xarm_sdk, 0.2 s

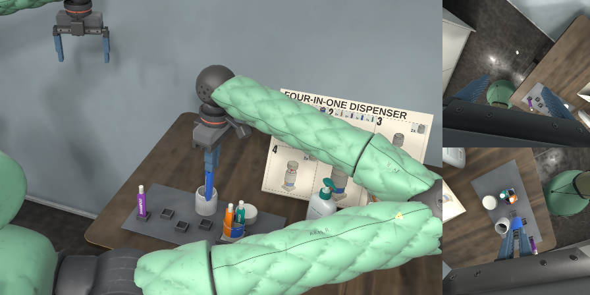R 470 -409 977, 1 1 -100, -85 52 -1, 11. L 794 -74 1095, 0 0 -100, 0 -100 0, 110. Camera -445 -336 1661, 82 -8 -57, -6 -100 5
right.set_servo_cartesian([470.3, -409.2, 976.6, -179.7, 0.6, -121.6])
right.set_gripper_position(82)
left.set_servo_cartesian([794.3, -74.4, 1094.5, -179.9, 0.1, 0.0])
left.set_gripper_position(850)

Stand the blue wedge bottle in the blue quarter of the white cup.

right.set_servo_cartesian([449.2, -444.4, 993.0, -180.2, 0.1, -140.1])
right.set_gripper_position(0)
left.set_servo_cartesian([794.4, -74.4, 1094.6, -179.8, 0.2, 0.0])
